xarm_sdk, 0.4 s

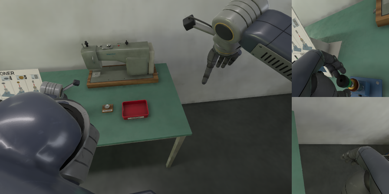R 539 82 443, 0 0 -100, 100 0 0, 96, tips 15 -12 123, 21 106 124, 4 106 125, -13 107 122, -28 104 102. L 227 684 138, -1 -1 -100, -21 -98 1, 31, tips 15 -23 125, 24 -70 126, 6 -70 125, -10 -40 63, -22 -39 57. Camera 97 47 751, 53 38 -76, 58 -82 0
right.set_servo_cartesian([539.2, 82.5, 443.4, -179.9, 0.1, 89.9])
right.set_gripper_position(850)
right.move_thumb(14.9, -12.0, 123.1)
right.move_index(21.1, 105.6, 124.2)
right.move_middle(3.9, 106.3, 125.3)
right.move_ring(-12.5, 106.7, 121.6)
right.move_little(-28.2, 104.3, 102.2)
left.set_servo_cartesian([227.1, 683.5, 137.6, 179.6, 0.4, -12.4])
left.set_gripper_position(279)
left.move_thumb(15.2, -23.5, 124.7)
left.move_index(24.2, -70.4, 125.8)
left.move_middle(5.7, -69.5, 125.4)
left.move_ring(-9.7, -40.3, 62.5)
left.move_little(-21.5, -39.2, 56.7)

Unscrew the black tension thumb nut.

right.set_servo_cartesian([538.9, 82.5, 443.6, -179.9, 0.1, 89.8])
left.set_servo_cartesian([226.2, 684.2, 137.4, 179.8, -0.1, -53.3])
left.set_gripper_position(283)
left.move_thumb(15.4, -22.9, 124.8)
left.move_index(24.2, -70.5, 125.8)
left.move_middle(6.7, -69.5, 125.4)
left.move_ring(-9.7, -40.1, 66.3)
left.move_little(-20.8, -38.6, 59.6)
